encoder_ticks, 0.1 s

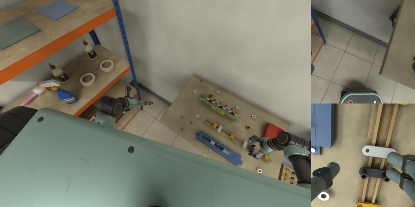R joints -9 45 81 47 -75 2, 361 -519 930, 0 1 -100, 99 -15 0, 61, tips 0 -40 146, 12 39 146, -12 38 146. L joints -28 4 138 12 -72 96, 393 204 1095, 60 -17 -78, -2 -98 20, 126, tips 0 75 145, 12 -74 147, -12 -74 147. Torso joints 945. Base. Camera 112 17 1687, 44 13 -89, 29 -96 0
1946,2563,2975,2583,1195,2075,61,0,-40,146,12,39,146,-12,38,146,1727,2092,3622,2185,1226,3141,126,0,75,145,12,-74,147,-12,-74,147,945,0,0,2048

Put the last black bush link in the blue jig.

1978,2565,2909,2591,1209,2140,62,0,-39,146,12,38,146,-12,39,146,1727,2092,3622,2185,1226,3141,126,0,75,145,12,-74,147,-12,-74,147,945,0,0,2048
